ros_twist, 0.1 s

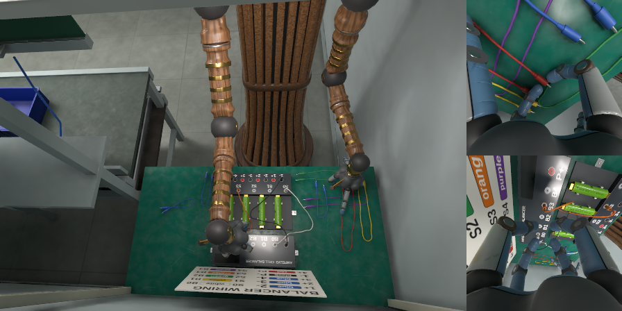R 795 -171 251, -4 15 -99, -84 54 11, 40, tips 0 -30 179, 30 0 179, 0 30 179, -29 0 179. L 484 333 5, 6 -1 -100, -16 -99 0, 20, tips 0 21 163, 143 0 160, -1 -19 161, -146 0 157. Base. Camera 934 -63 1466, -39 -11 -92, -4 99 -10

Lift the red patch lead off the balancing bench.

right_twist: {linear: {x: 0.000, y: 0.000, z: 0.000}, angular: {x: 0.00, y: 0.00, z: 0.00}}
right_gripper: {position: 0.040}
right_thumb: {thumb_x: 0.000, thumb_y: 0.000, thumb_z: 0.000}
right_index: {index_x: 0.000, index_y: 0.000, index_z: 0.000}
right_middle: {middle_x: 0.000, middle_y: 0.000, middle_z: 0.000}
right_ring: {ring_x: 0.000, ring_y: 0.000, ring_z: 0.000}
left_twist: {linear: {x: 0.002, y: 0.003, z: -0.008}, angular: {x: 0.00, y: 0.00, z: 0.00}}
left_gripper: {position: 0.021}
left_thumb: {thumb_x: 0.000, thumb_y: 0.000, thumb_z: 0.000}
left_index: {index_x: 0.000, index_y: 0.000, index_z: 0.000}
left_middle: {middle_x: 0.000, middle_y: 0.000, middle_z: 0.000}
left_ring: {ring_x: 0.000, ring_y: 0.000, ring_z: 0.000}
cmd_vel: {linear: {x: 0.000, y: 0.000}, angular: {z: 0.00}}
